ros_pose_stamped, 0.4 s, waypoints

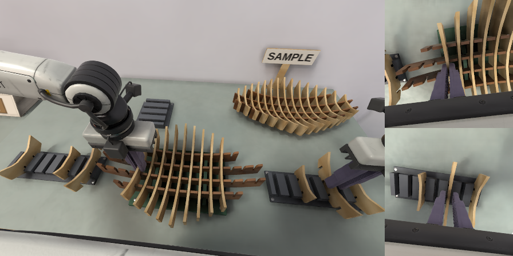R 326 -347 63, 0 0 -100, 0 -100 0, 17. L 325 169 63, 0 0 -100, 1 -100 0, 5. Base. Camera 145 7 469, 62 6 -78, 9 -100 0
right_pose: {position: {x: 0.3258, y: -0.3467, z: 0.0629}, orientation: {x: 1.000, y: 0.001, z: -0.001, w: 0.001}}
right_gripper: {position: 0.0169}
left_pose: {position: {x: 0.3247, y: 0.1690, z: 0.0629}, orientation: {x: -1.000, y: -0.004, z: 0.002, w: 0.001}}
left_gripper: {position: 0.0049}
base: {forward: 0.0000, left: 0.0000, turn_left: 0.000}

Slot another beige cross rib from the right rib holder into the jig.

right_pose: {position: {x: 0.3257, y: -0.3468, z: 0.0441}, orientation: {x: 1.000, y: 0.000, z: 0.001, w: 0.001}}
left_pose: {position: {x: 0.3249, y: 0.1689, z: 0.0448}, orientation: {x: -1.000, y: -0.003, z: 0.001, w: 0.001}}
left_gripper: {position: 0.0000}
base: {forward: -0.0001, left: 0.0000, turn_left: 0.000}
